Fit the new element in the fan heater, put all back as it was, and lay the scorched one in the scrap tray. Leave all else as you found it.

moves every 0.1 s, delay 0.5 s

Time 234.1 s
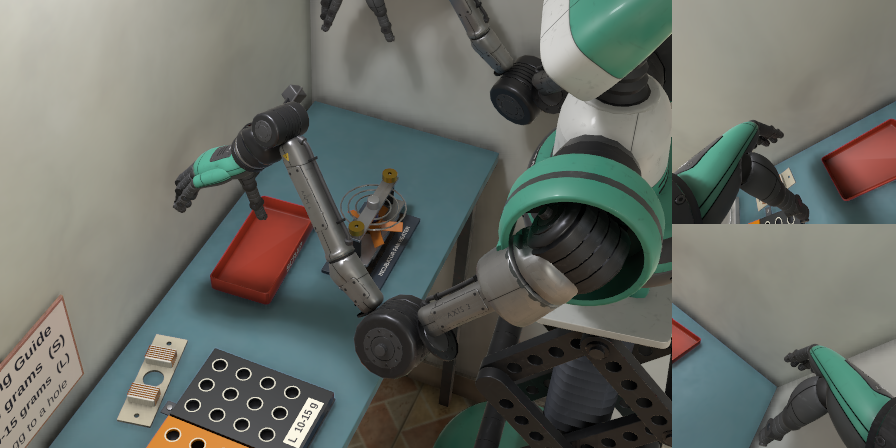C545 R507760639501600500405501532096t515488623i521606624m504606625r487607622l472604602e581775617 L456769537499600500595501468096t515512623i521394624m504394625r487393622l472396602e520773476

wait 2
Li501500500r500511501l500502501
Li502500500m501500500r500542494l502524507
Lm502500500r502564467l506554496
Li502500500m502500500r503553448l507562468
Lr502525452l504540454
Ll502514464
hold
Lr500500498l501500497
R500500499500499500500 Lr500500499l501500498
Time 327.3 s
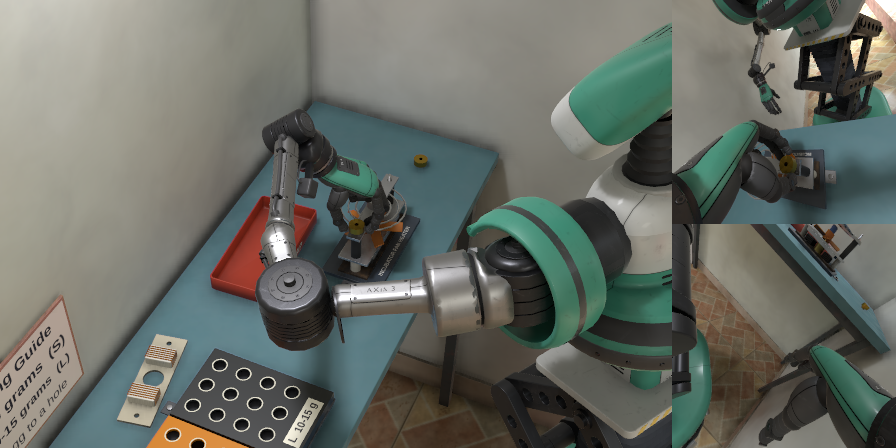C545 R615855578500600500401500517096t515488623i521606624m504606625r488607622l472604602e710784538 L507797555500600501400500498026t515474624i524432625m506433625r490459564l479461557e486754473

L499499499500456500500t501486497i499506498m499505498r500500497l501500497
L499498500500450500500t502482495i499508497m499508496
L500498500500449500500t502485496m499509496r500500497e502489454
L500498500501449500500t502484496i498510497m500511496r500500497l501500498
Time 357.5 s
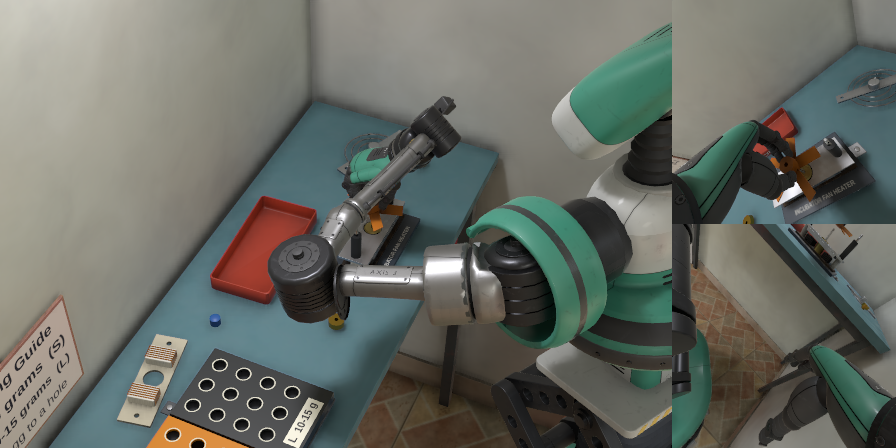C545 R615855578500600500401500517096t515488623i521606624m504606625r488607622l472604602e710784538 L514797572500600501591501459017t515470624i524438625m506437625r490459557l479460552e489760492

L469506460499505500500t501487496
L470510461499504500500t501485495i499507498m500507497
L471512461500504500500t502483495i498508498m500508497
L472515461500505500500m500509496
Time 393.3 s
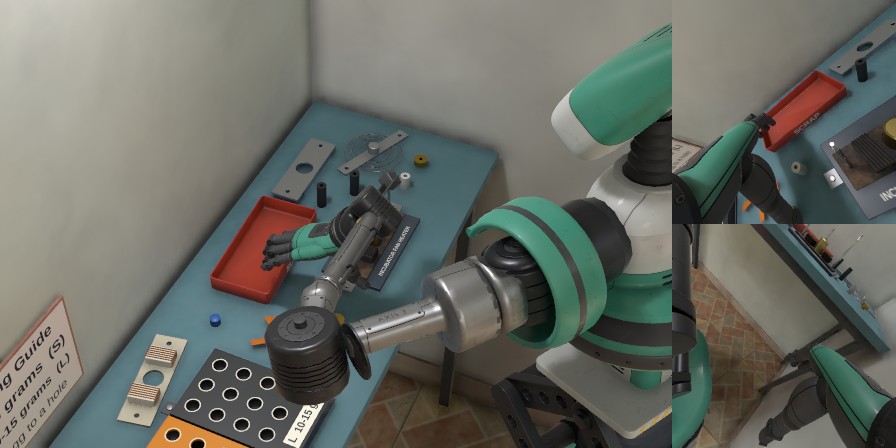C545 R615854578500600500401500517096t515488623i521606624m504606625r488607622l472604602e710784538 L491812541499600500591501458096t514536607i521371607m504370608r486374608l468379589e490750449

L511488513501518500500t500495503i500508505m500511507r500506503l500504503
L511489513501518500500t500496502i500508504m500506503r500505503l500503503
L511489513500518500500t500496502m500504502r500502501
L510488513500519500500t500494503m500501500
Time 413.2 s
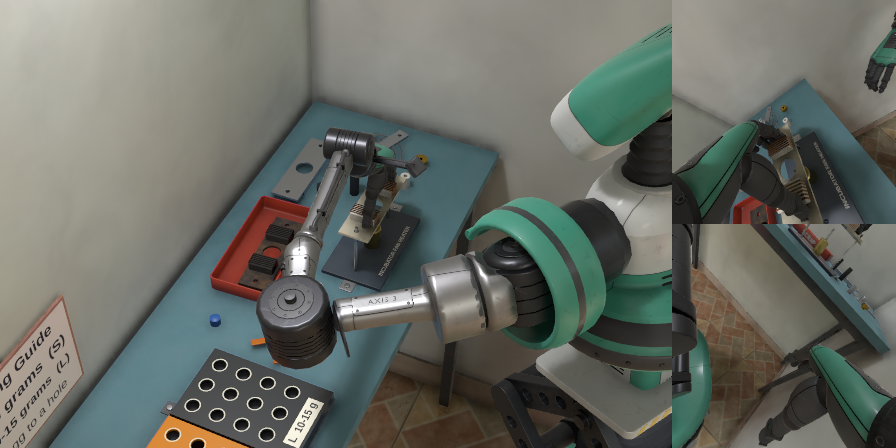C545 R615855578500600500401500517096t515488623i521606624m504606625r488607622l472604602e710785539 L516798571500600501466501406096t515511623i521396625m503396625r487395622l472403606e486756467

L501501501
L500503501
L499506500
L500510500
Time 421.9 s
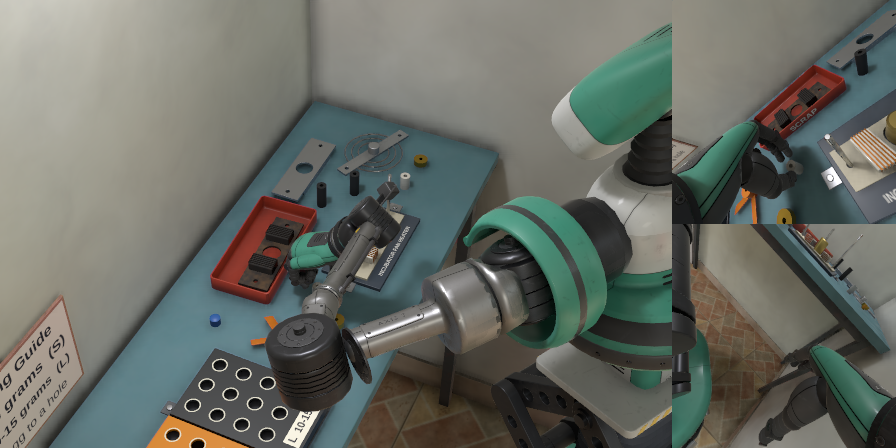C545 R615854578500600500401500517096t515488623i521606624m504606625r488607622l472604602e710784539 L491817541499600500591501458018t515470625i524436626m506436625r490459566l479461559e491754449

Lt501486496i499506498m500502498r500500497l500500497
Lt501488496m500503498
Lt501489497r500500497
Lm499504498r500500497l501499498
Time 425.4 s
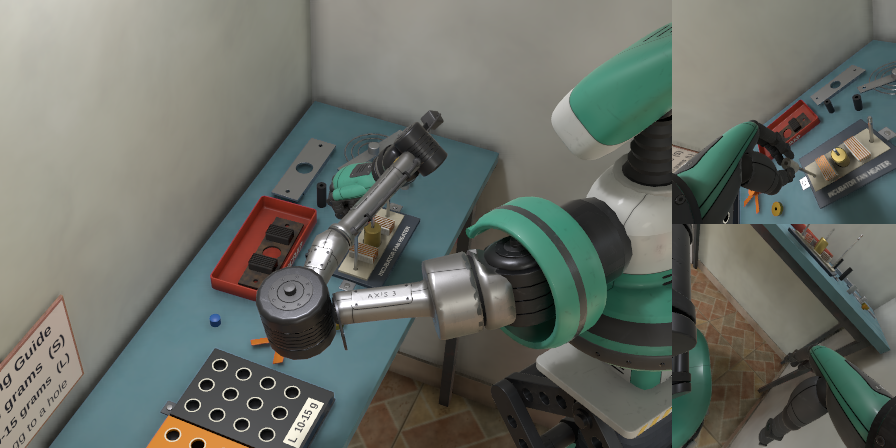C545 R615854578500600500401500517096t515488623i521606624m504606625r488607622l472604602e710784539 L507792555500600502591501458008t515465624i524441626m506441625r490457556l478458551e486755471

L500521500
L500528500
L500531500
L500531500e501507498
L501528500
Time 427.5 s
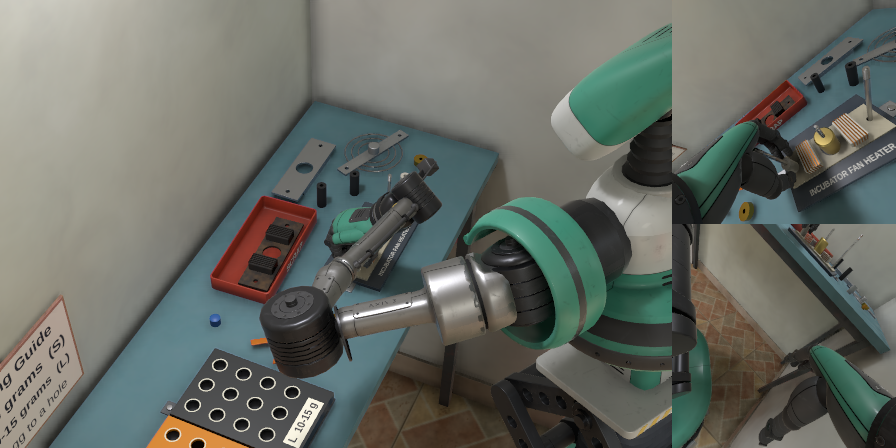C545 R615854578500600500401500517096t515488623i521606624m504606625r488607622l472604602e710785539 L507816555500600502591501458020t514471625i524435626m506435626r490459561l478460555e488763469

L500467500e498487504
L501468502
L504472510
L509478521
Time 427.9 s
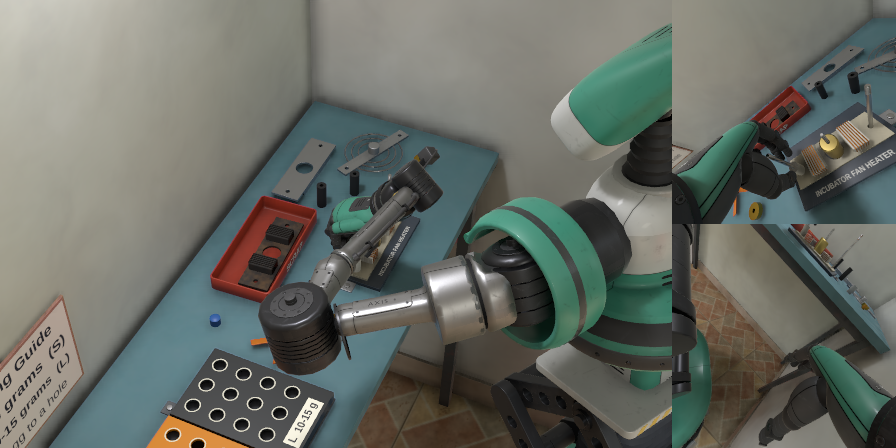C545 R615854578500600500401500517096t515488623i521606624m504606625r488607622l472604602e710785539 L507809555500600502591501458020t515471625i523435626m507436626r490460565l478461559e487761469

L514485535
L519490545e506496556
L521495549i500501500e509483556
L521499550500499501500e513481553
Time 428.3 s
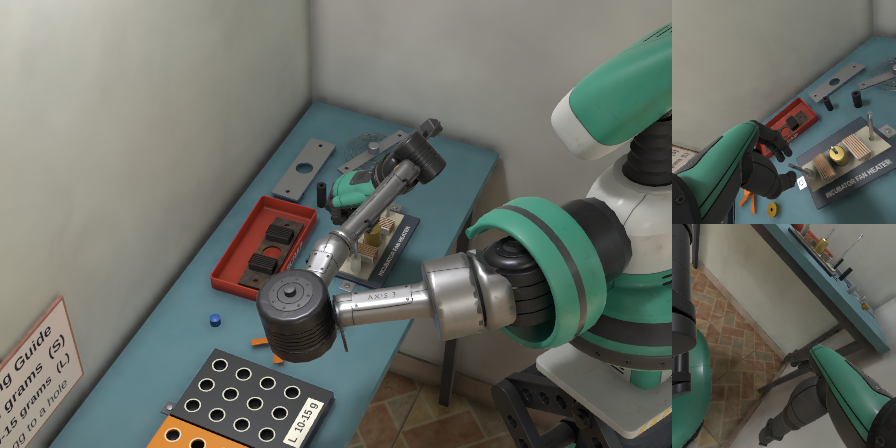C545 R615854578500600500401500517096t515488623i521606624m504606625r488607622l472604602e710784539 L507794555500600502591501458020t515471625i523435626m507436626r490460566l478461560e486756471

L520503549e519491550
L520507549e522500546
L520514548e525504542
L519520545500500500500e526507538
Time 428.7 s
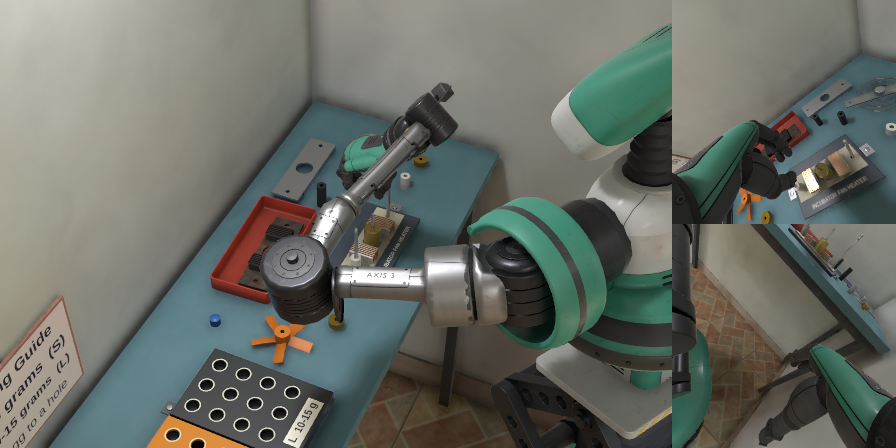C545 R615855578500600500401500517096t515488623i521606624m504606625r488607622l472604602e710784538 L513787569500600502591501458020t515471625i523435626m507436626r490460566l478461560e487755489

L517529539e525510530
L513538532
L508541520
L503542509
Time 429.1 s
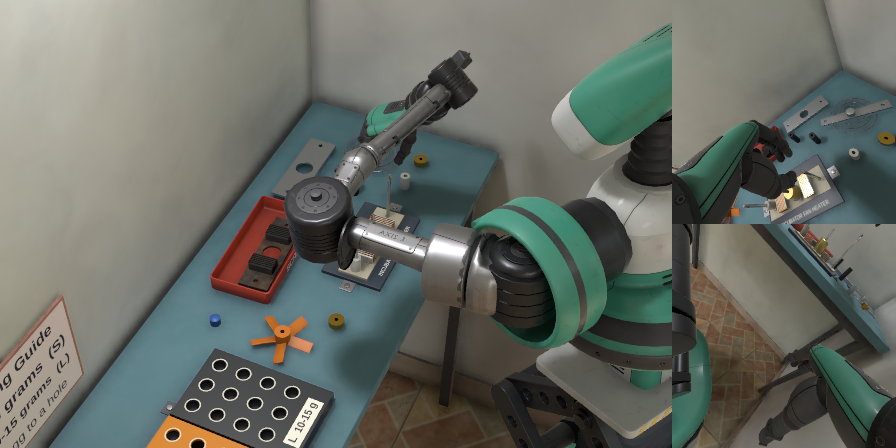C545 R615854578500600500401500517096t515488623i521606624m504606625r488607622l472604602e710784539 L522788591499600501591501459019t515471625i523436626m507436626r490460566l478461560e495750512

L500531502
L500519500
hold
L500502499
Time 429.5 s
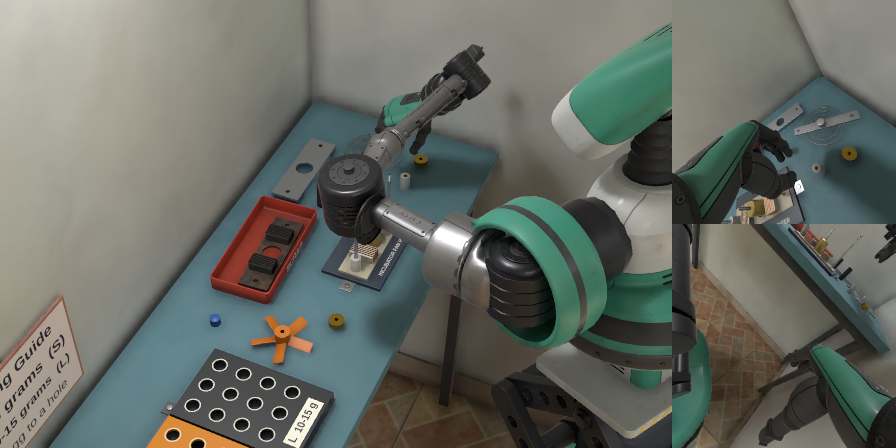C545 R615854578500600500401500517096t515488623i521606624m504606625r488607622l472604602e710784539 L529800608500600500591500459019t515471625i523436626m507436626r490460566l478461560e506754526

L500500499
hold
hold
L500503500
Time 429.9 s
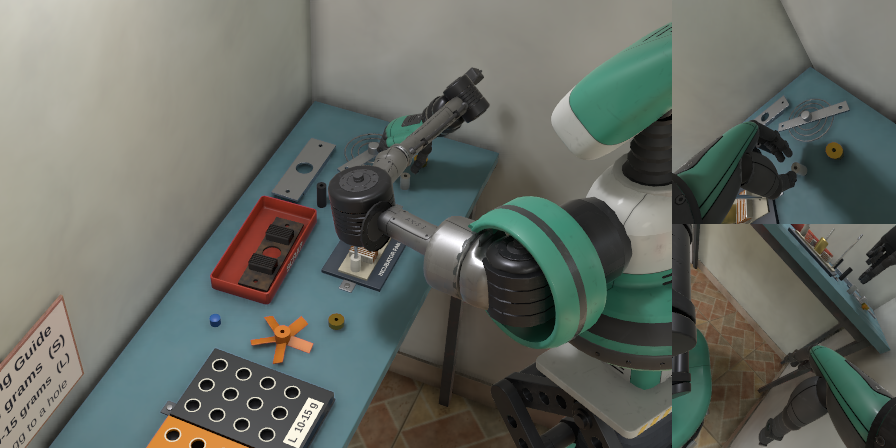C545 R615854578500600500401500517096t515488623i521606624m504606625r488607622l472604602e710784539 L530813611500600500591501459019t515471625i523436626m507436626r490460566l478461560e509761527

L500507500499501500500
L500509500
L500510500t500497500i500504500m500503500
L500509499t500495500i500506500m500506500e500501500
L500506499t500495500i500507500
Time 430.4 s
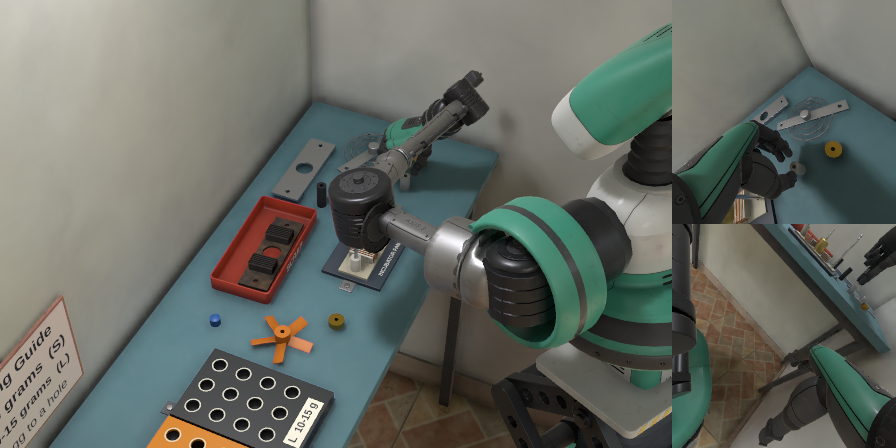C545 R615854578500600500401500517096t515488623i521606624m504606625r488607622l472604602e710784539 L530814611500600501591501459019t515471625i523436626m507436626r490460566l478461560e509761527

L500503500t500495500i500507500m500506500
Lt500500499i500501499m500506500
Lt500498500i500503499m500501500
Lt501492498i499506498m499502498l501500499
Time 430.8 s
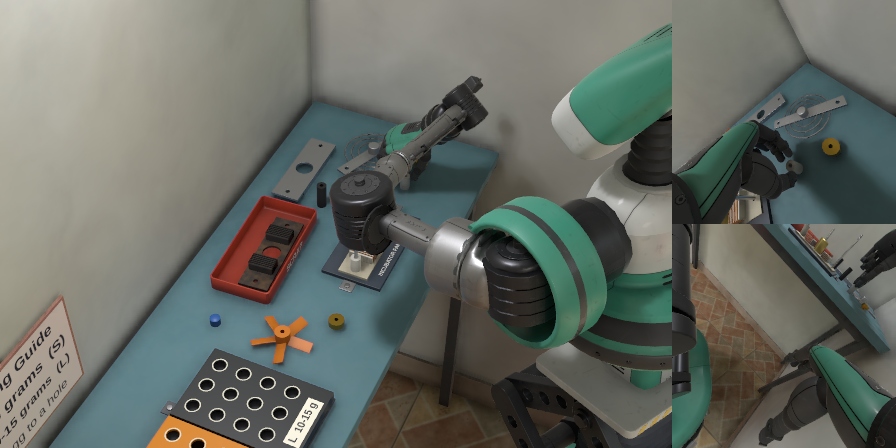C545 R615855578500600500401500517096t515488623i521606624m504606625r488607622l472604602e710784539 L530818611500600500591500458019t515470625i523437626m507436626r490460566l478461560e509763527

L500500500t501485496i499508498m499503497r500500497l501500497
Lt501486496
Lm500505498r500500497
Li498508497r500500497l501499497
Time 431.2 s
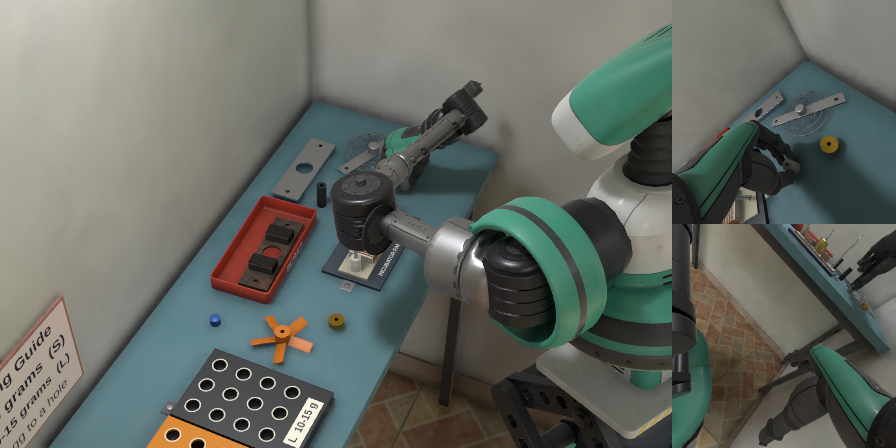C545 R615854578500600500401500517096t515488623i521606624m504606625r488607622l472604602e710784539 L530819611500600500591500458011t515468625i524441627m507442626r490460566l478461560e509763527

L500499500t502488496
L499494499
L499486497r500499497l500500498
L498475494l500500498
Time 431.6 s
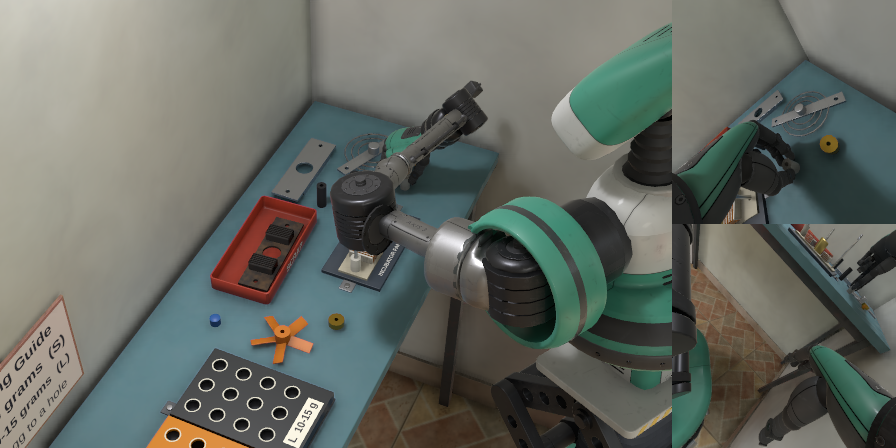C545 R615855578500600500401500517096t515488623i521606624m504606625r488607622l472604602e710784539 L530820611500600500591500458008t514466625i525443626m506443625r490460564l479461557e509763527

L497465490t502487496l500500498
L494458487r500499498l500499498e487481492
L494456483t502486496i498509497m500506497r500499498e486479490
L492458479t503485495m500507497e485482486
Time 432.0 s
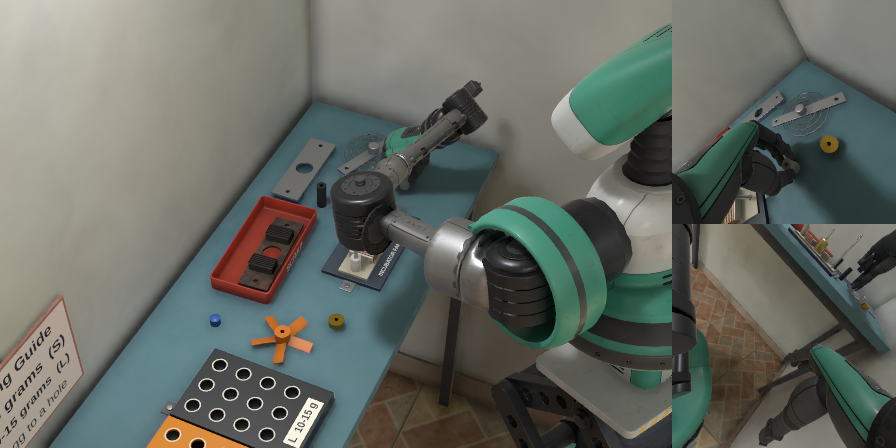C545 R615855578500600500401500517096t515488623i521606624m504606625r488607622l472604602e710784539 L530819610500600500591500458008t514466624i525443626m506443625r490460561l479460555e509763527

L490461475t503484495r499499499l500499499e484484482
L489466471i497509497r499499499e482480478
L488474470e482473475
L490490475e486477478
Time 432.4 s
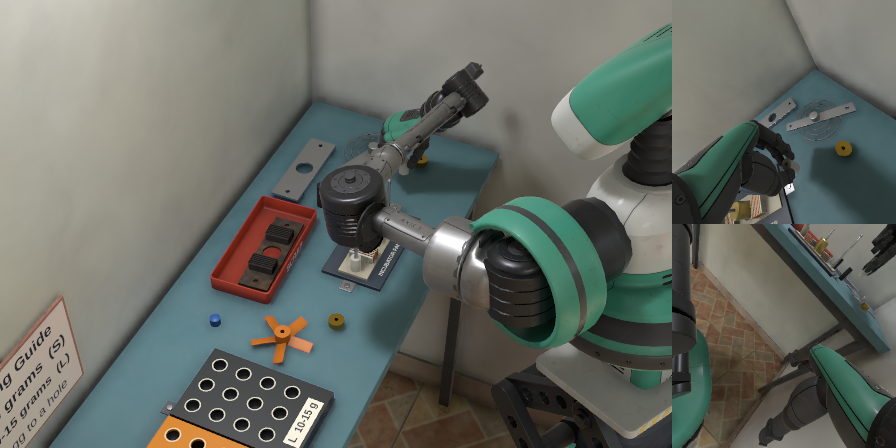C545 R615855578500600500401500517096t515488623i521606624m504606625r488607622l472604602e710784539 L529805606500600500591501458008t514466624i525443626m506443625r490459558l479460552e505757524

L493504482e491490484
L497510491
L499509498
L500506500
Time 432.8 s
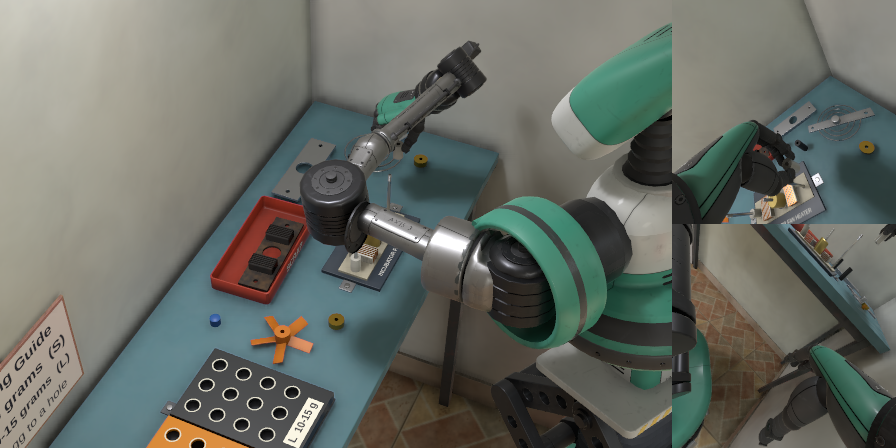C545 R615855578500600500401500517096t515488623i521606624m504606625r488607622l472604602e710784539 L525788596499600501591501458008t515466624i525443626m507443625r490458556l478458551e498749516

hold
hold
hold
hold
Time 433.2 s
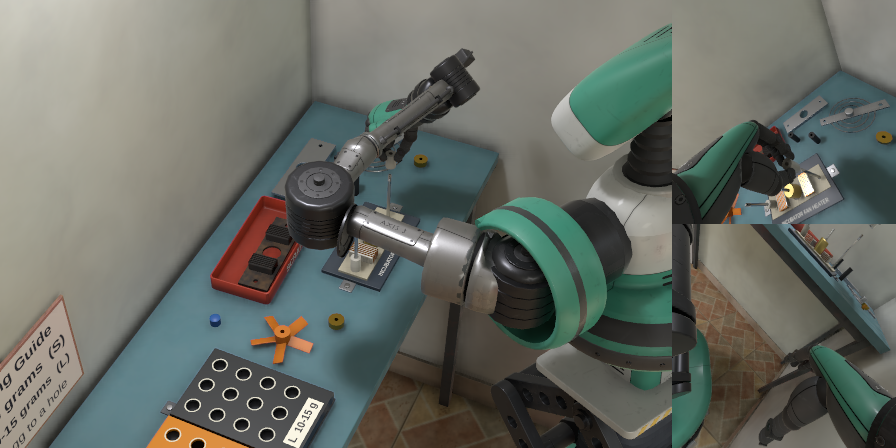C545 R615855578500600500401500517096t515488623i521606624m504606625r488607622l472604602e710784539 L522787588499600500591501458008t515466624i524442626m507443625r490457556l478458551e493743509

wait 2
L500504500502500501500
L500507499503500502500
L499508499
L499507500
L500505500
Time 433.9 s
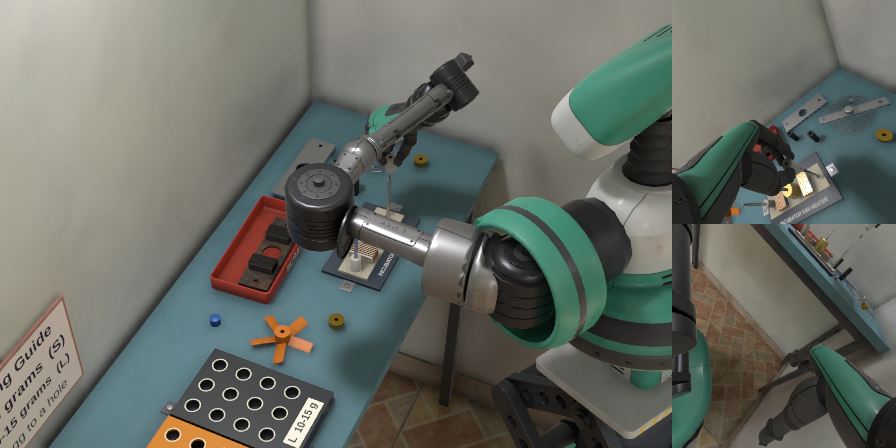C545 R615855578500600500401500517096t515488623i521606624m504606625r488607622l472604602e710784539 L522789588500600500591500458008t515466624i524442626m507443625r490457556l478458551e493744509

hold
Lt501485495i498511496
hold
hold
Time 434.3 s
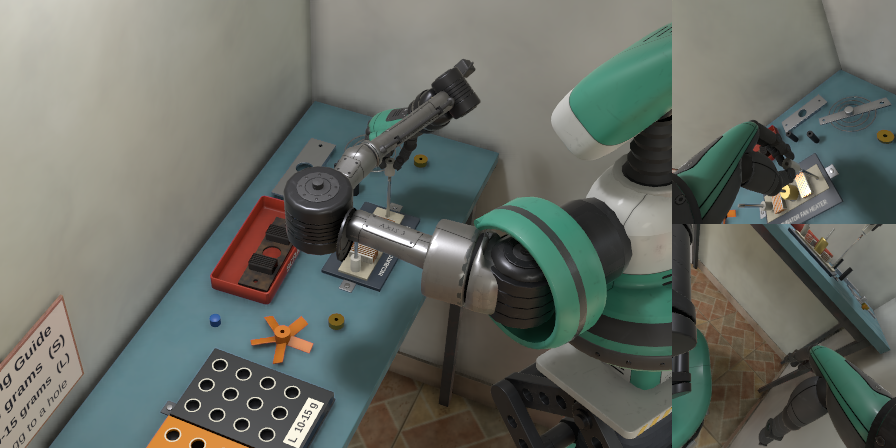C545 R615854578500600500401500517096t515488623i521606624m504606625r488607622l472604602e710784539 L521791588498600503591503458008t515466624i524442626m507443625r490457556l478458551e493745508

L500505500
L500512500
L500521500
L500528500
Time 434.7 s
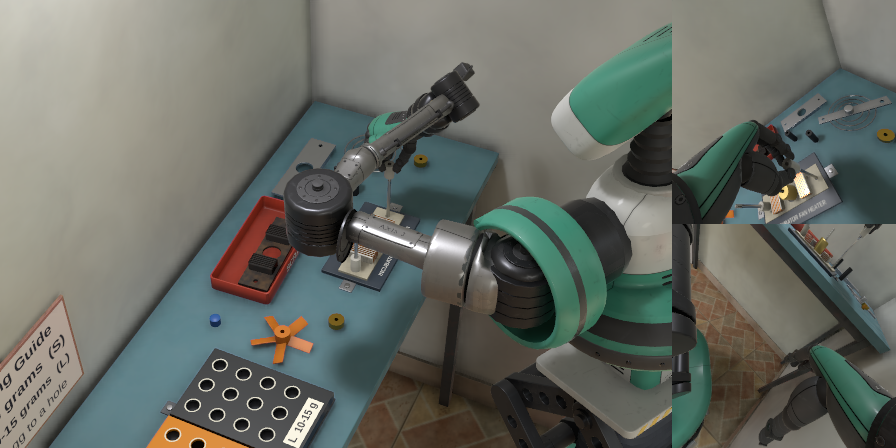C545 R615854578500600500401500517096t515488623i521606624m504606625r488607622l472604602e710784539 L521793588498600503591503458008t515466624i525442626m507443625r490457556l478458551e493746508

L500532500e501511500
L500531500e502509501
L500528500
L500524500t501488496i497507497m499505498
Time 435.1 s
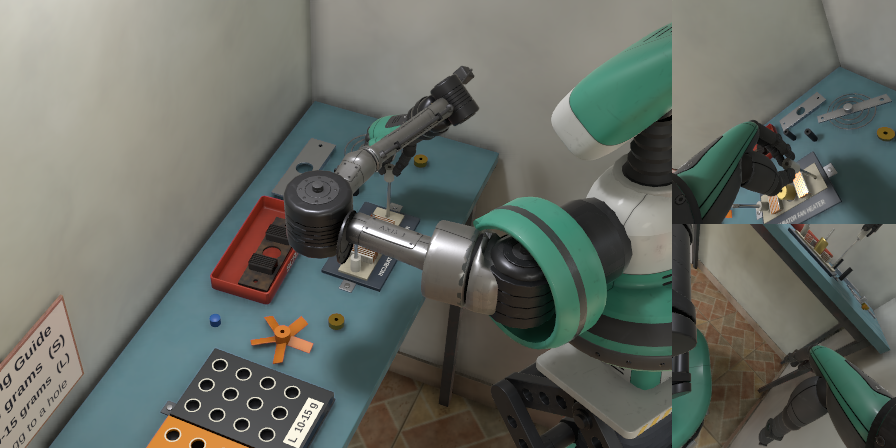C545 R615854578500600500401500517096t515488623i521606624m504606625r488607622l472604602e710784539 L522795588498600502591503458008t515466624i525443626m507443625r490457556l478458551e493747508

L500518500t500496499i499503499m500502499
L500511499t500501500i500499500m500499500
Lt500501500i501499500
L500500500t500501500i500498500m500498500
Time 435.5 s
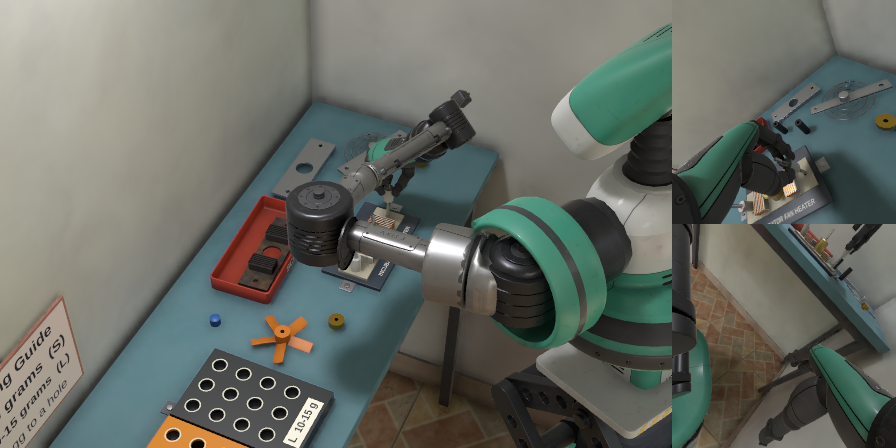C545 R615854578500600500401500517096t515488623i521606624m504606625r488607622l472604602e710784539 L522807588498600502591503458008t515466624i525443626m507443625r490457556l478458551e493752509

Lt500502500i500498500m500497500
L500500500t500505500i500493500m500494500r500501501l500501501
Li499494500m500494500r500501504
Lt500502500i499496499m500496500l501502505
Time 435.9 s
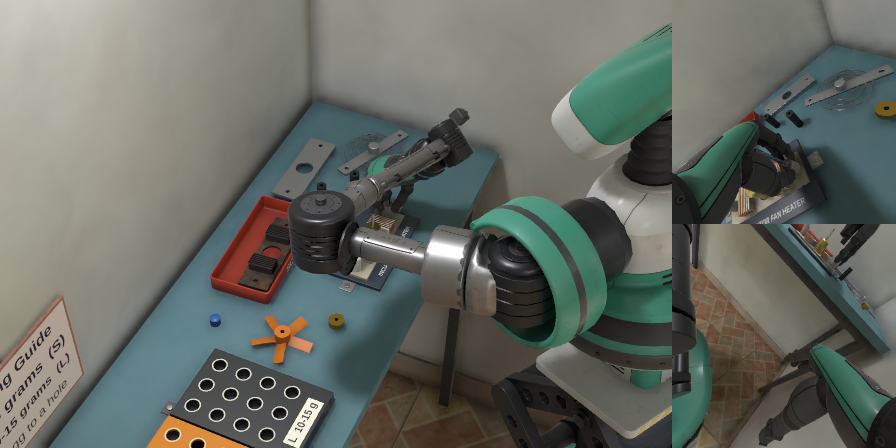C545 R615855578500600500401500517096t515488623i521606624m504606625r488607622l472604602e710784539 L522816588498600502591503458009t515467625i525442626m507443625r490457556l478458551e494756509

L500499500t500499500m500499500r500501507l501501503
L500495500l501501506
L500489500r500501505
L500480500r500500502l500501504
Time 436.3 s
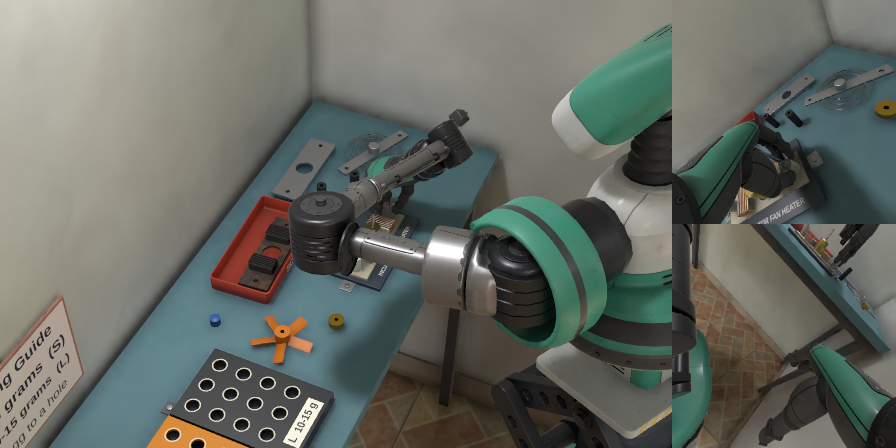C545 R615855578500600500401500517096t515488623i521606624m504606625r488607622l472604602e710784539 L522817588498600503591503458015t515470625i525439626m507439625r490458556l478458551e494756509

L500473500r500500502l500500502
L500469500e498484500
L500467500t500503500i499498500m500497500
L500466500t500508500i499492500m500491500
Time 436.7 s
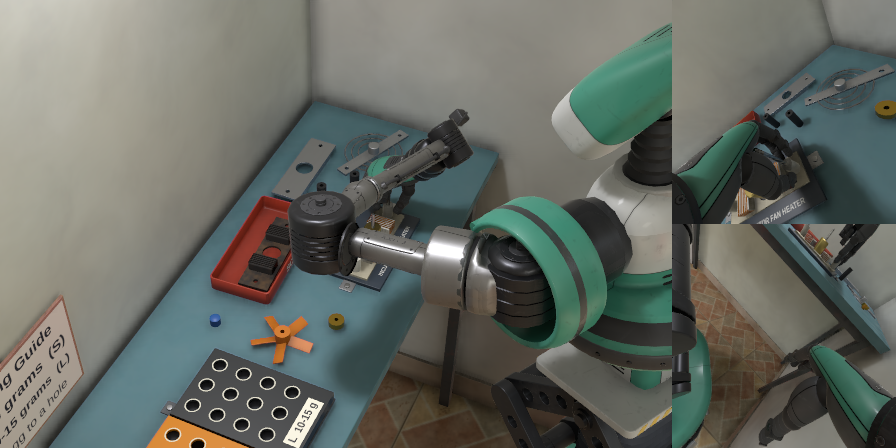C545 R615854578500600500401500517096t515488623i521606624m504606625r488607622l472604602e710784539 L522816588498600503591503458021t515471625i524435625m507436625r490459563l479460555e494756509

L499468500t500513500i500487500m500486500
L495472503t500517500i500483500m500483500
L491478508t500514500i500486500m500486500
L484490514
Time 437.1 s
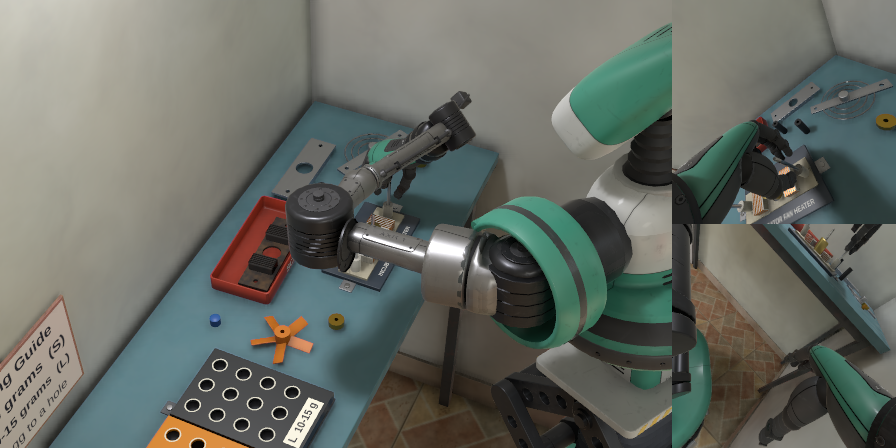C545 R615854578500600500401500517096t515488623i521606624m504606625r488607622l472604602e710784539 L522805588498600503591503458020t515471625i524435625m507436625r490459566l478461559e493751508

L479501519499500500500e502497504
L477508520e502499504
L477510519500500500500e502502504
L477513518
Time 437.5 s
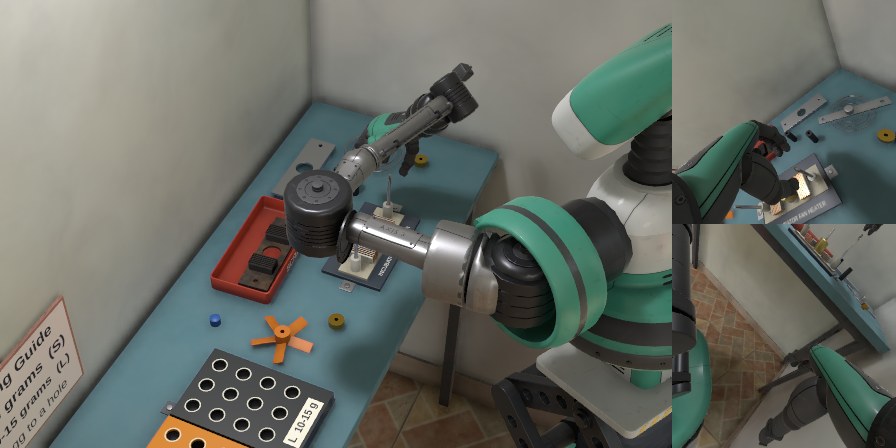C545 R615854578500600500401500517096t515488623i521606624m504606625r488607622l472604602e710784539 L521792588498600503591503458045t515483625i524423625m507423625r490459566l478461559e493746508

L478513519
L478514519500500500500
L479515518
L479516517
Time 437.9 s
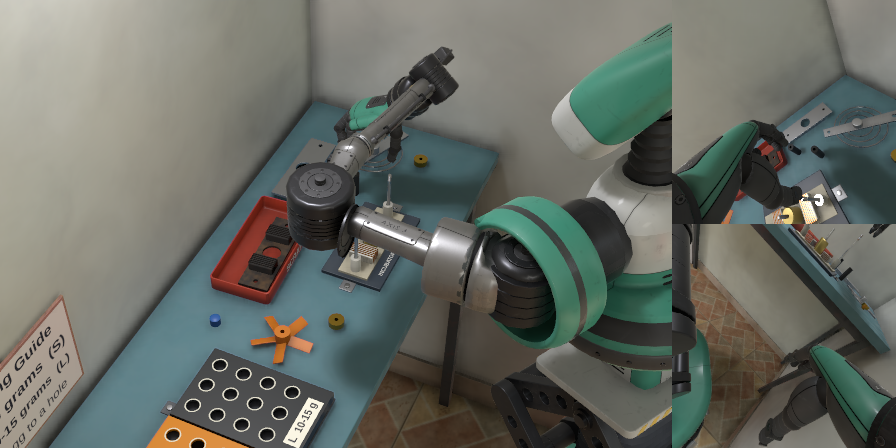C545 R615855578500600500401500517096t515488623i521606624m504606625r488607622l472604602e710784539 L512790596498600501591502458062t515492625i524415625m507414625r490459566l478461559e494744510

L479516517501500500500
L480517517e507505510
L480517517500500500500e508504512
L480518517
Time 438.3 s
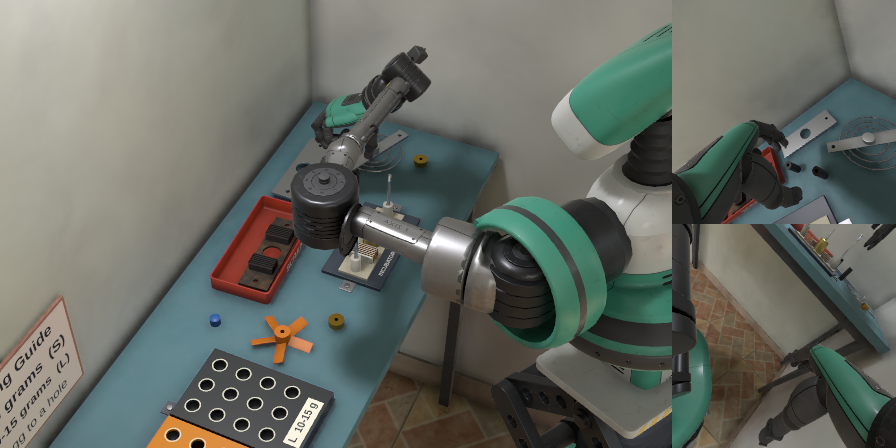C545 R615854578500600500401500517096t515488623i521606624m504606625r488607622l472604602e710784539 L502796604498600501591502458062t515492625i524415625m507414625r490459566l478461559e495747513

L482520517
L484522514
L487523511
L493518506500500500500
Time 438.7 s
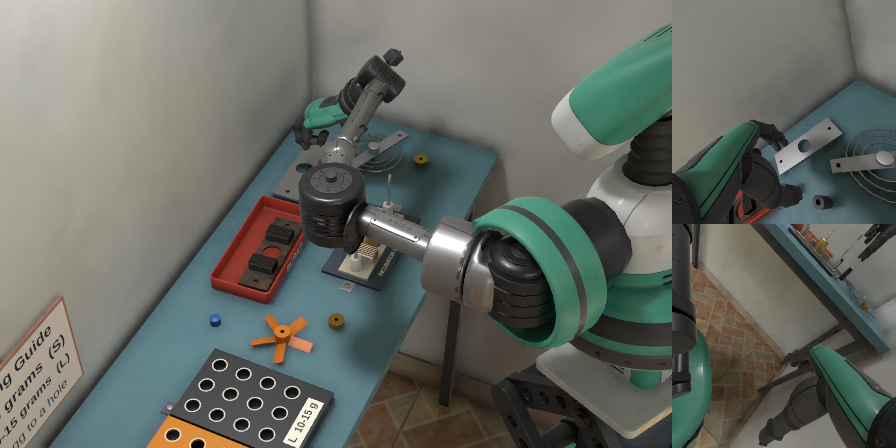C545 R615854578500600500401500517096t515488623i521606624m504606625r488607622l472604602e710784539 L493803612499600501591501458062t515492625i524415625m507414625r490459566l478461559e498750517

L498512502
L500506500
hold
hold
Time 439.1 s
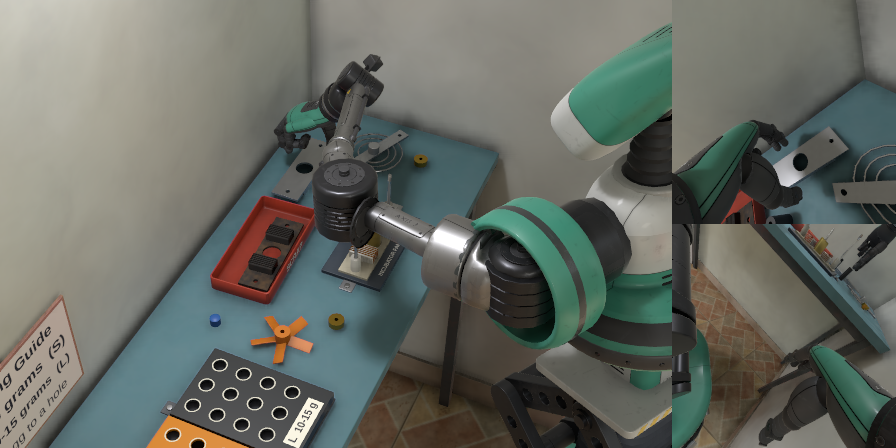C545 R615854578500600500401500517096t515488623i521606624m504606625r488607622l472604602e710784539 L485812619499600500591501458062t515492625i524415625m507414625r490459566l478461559e503754523

hold
L500500500
hold
hold
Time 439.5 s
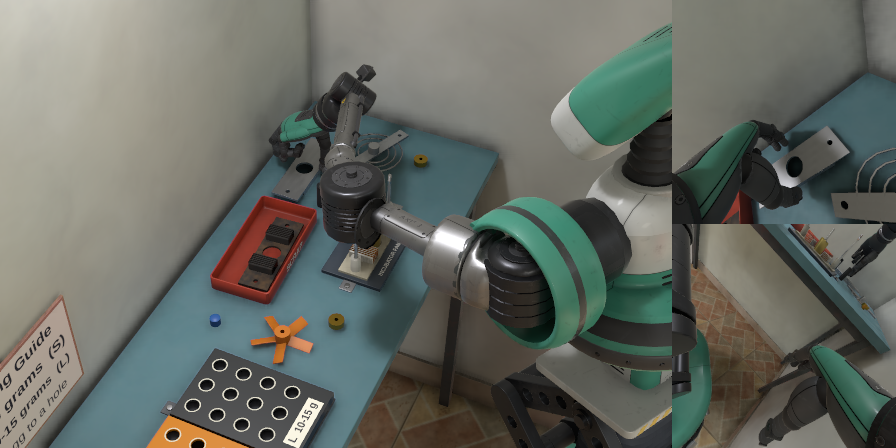C545 R615855578500600500401500517096t515488623i521606624m504606625r488607622l472604602e710784539 L483818620499600500591500458062t515492625i524415625m507414625r490459566l478461559e505757525

hold
L500503500
L500506500
L500509500
L499509500t500498500i500503500m500503500
L499509500t500492500i500509500m500508500
L500507500t500489500i500513500m500512500
Lt500489500i500511500m500512500
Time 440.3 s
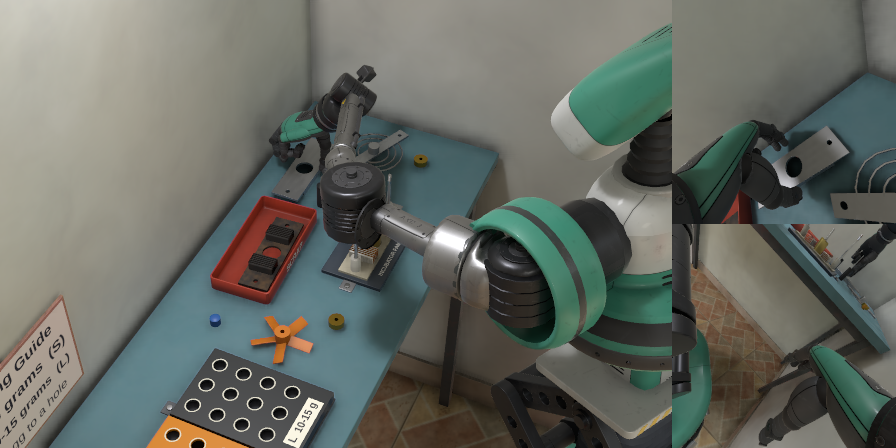C545 R615854578500600500401500517096t515488623i521606624m504606625r488607622l472604602e710784539 L483819620499600500591501458062t515492625i524415625m507414625r490459566l478461559e505757525

Lt501496500i500502500m500501500
L500501499t502480497i499507499m499506498r500500497l501500498
Lt503465491i498513497m499512495
L500501500t504462489i498517496m499515495l501500497
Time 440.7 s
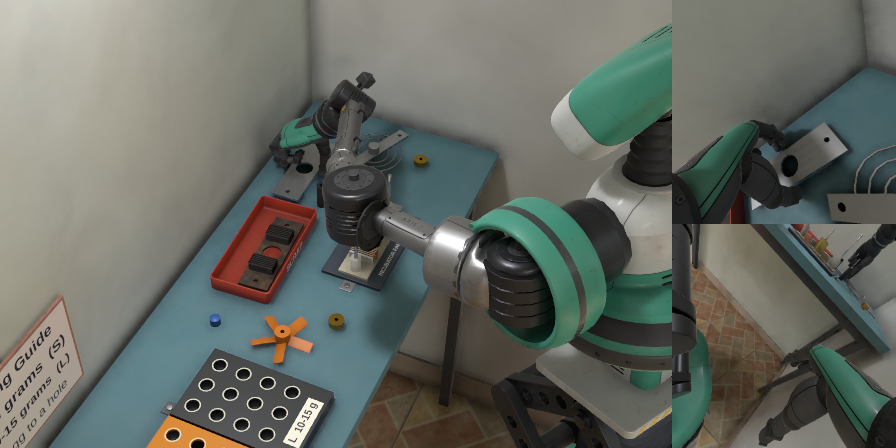C545 R615854578500600500401500517096t515488623i521606624m504606625r488607622l472604602e710784539 L483823620499600500591500458057t515490625i524418625m507417625r490459566l478461559e506759525

Lt504461488i498521495m499519494r500500497
Lt503463489l501500498
Li499522496r500500497l500500498
L500499500r500500497l500500498
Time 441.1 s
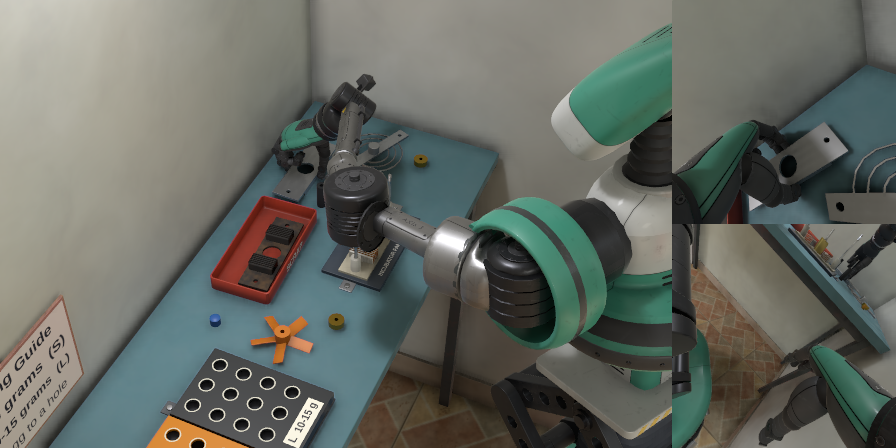C545 R615854578500600500401500517096t515488623i521606624m504606625r488607622l472604602e710784539 L483823620499600500591501458050t515487625i524422625m507422625r490459566l478461559e506759525

L500494500
L500487499r500499497l500499498
L502473496501500500500e491485494
L505462491e487480489
L511460482m500519495r500499498l500499498e482481481
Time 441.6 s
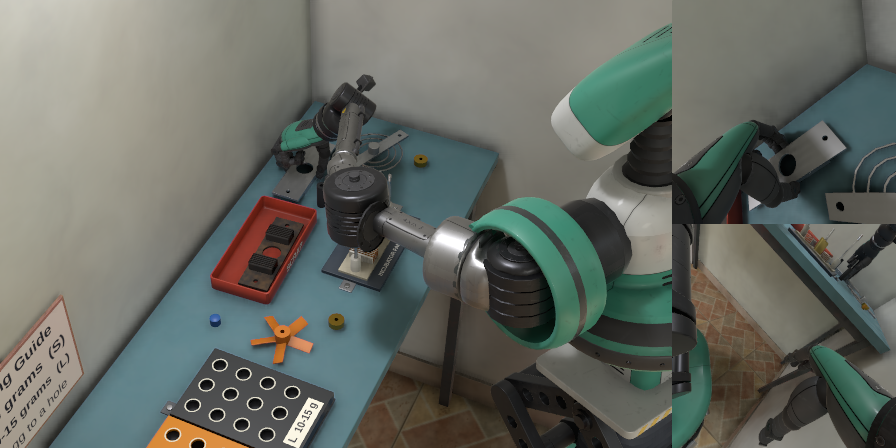C545 R615854578500600500401500517096t515488623i521606624m504606625r488607622l472604602e710784539 L483823620499600500591501458047t515484625i523422625m506422625r490460561l479461555e506759525

L518465473e480484476
L522470466e480487473
L523473463e482489472
L524478460499500499500r500499499l500499500e484491472
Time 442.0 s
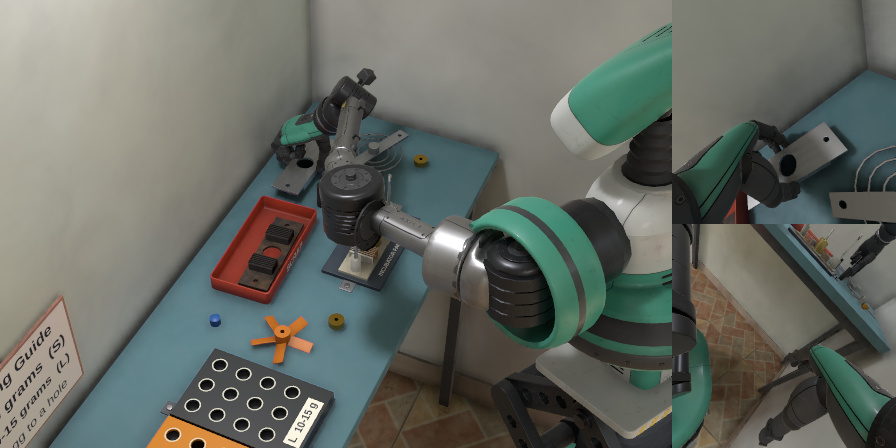C545 R615855578500600500401500517096t515488623i521606624m504606625r488607622l472604602e710784539 L484818620499600500591501458047t514485625i524422625m506422625r490459558l478460553e504756524

L526481460e487492473
L526483459e489494475
L526486458e491495476
L527489458e492496477
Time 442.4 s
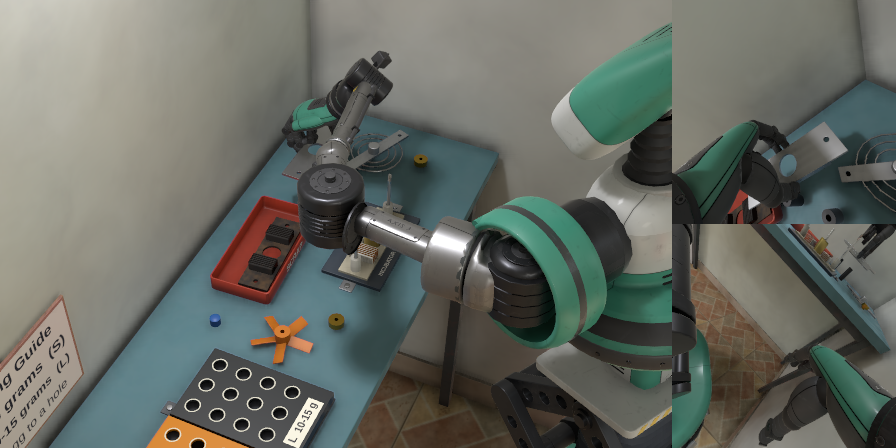C545 R615854578500600500401500517096t515488623i521606624m504606625r488607622l472604602e710784539 L490802609499600501591502458047t514485625i524422625m507422625r490458556l478459551e496749514

L526491460e494497480
L522499466e495501483
L516505475e497503488
L509510486e499504495
